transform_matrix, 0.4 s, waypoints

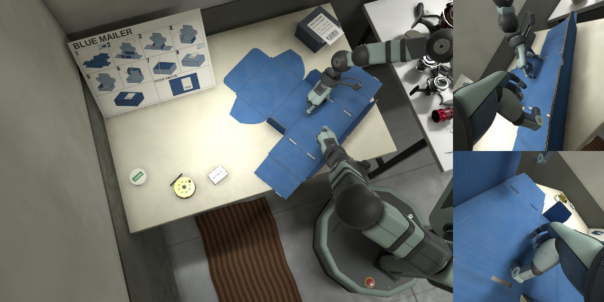R 552 -113 9, -13 1 -99, 23 97 -2, 43, tips 14 1 99, 13 77 99, 5 37 62, -8 34 55. L 455 22 91, 9 -7 -99, -72 69 -12, 30, tips 12 -10 91, 13 -69 91, 5 -37 62, -8 -33 56. Base. Camera 478 509 1291, 18 -22 -96, -80 -60 -1
right matrix: -0.965 0.229 -0.128 0.552 0.229 0.973 0.015 -0.113 0.128 -0.015 -0.992 0.009; gripper: 0.043; thumb: 0.014 0.001 0.099; index: 0.013 0.077 0.099; middle: 0.005 0.037 0.062; ring: -0.008 0.034 0.055
left matrix: -0.690 -0.718 0.090 0.455 -0.724 0.686 -0.075 0.022 -0.008 -0.117 -0.993 0.091; gripper: 0.030; thumb: 0.012 -0.010 0.091; index: 0.013 -0.069 0.091; middle: 0.005 -0.037 0.062; ring: -0.008 -0.033 0.056
base: 0.000 0.000 0.000

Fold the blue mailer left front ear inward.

right matrix: -0.965 0.220 -0.144 0.548 0.222 0.975 0.000 -0.115 0.140 -0.032 -0.990 -0.008; gripper: 0.041; thumb: 0.006 0.003 0.099; index: 0.014 0.077 0.101; middle: 0.005 0.036 0.062; ring: -0.008 0.034 0.056
left matrix: -0.867 -0.492 0.080 0.439 -0.498 0.852 -0.162 0.077 0.012 -0.180 -0.984 0.103; thumb: 0.013 -0.009 0.091; index: 0.012 -0.070 0.091
